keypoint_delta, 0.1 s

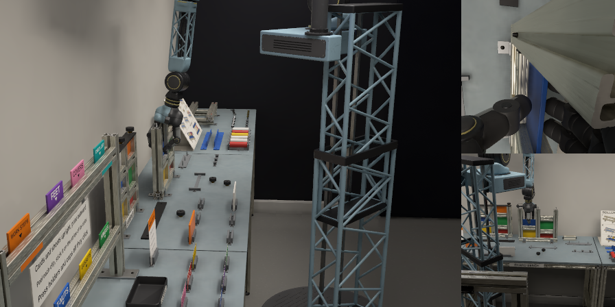R -279 645 2274, -26 97 1, -97 -26 3, 15, tips 0 -20 176, 30 18 178, 0 18 178, -30 18 178. Base. Camera 1621, 0 28 96, 100 -1 0

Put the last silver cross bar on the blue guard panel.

R500495500504500500495498500t500499500i500501500m500500500r500501500 B500500500
